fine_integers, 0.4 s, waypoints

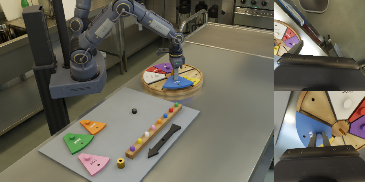R 533 -282 911, 0 0 -100, 8 100 0, 20. L 413 113 1078, 0 0 -100, 0 100 0, 110. Base. Camera 147 -1597 1666, 11 85 -52, 98 -17 -6
53284,-28179,91106,-1195,-31380,53,2042,41318,11346,107806,0,-31397,-18,11000,0,0,0

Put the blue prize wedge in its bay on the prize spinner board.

53212,-28089,89993,-1580,-31350,50,0,41325,11355,107801,1,-31411,-29,11000,-6,5,6
